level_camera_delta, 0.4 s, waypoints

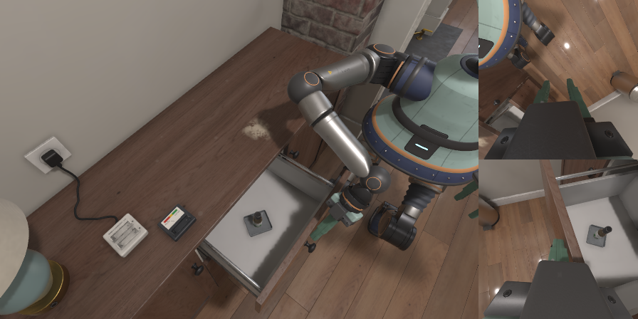R 186 755 243, -51 80 -32, -51 2 86, 0. L 498 585 254, 1 100 0, 27 0 -96, 35. Camera 932, -3 83 56, 100 4 0

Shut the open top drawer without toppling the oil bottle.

R434501555500523508500 L500500501500500500501
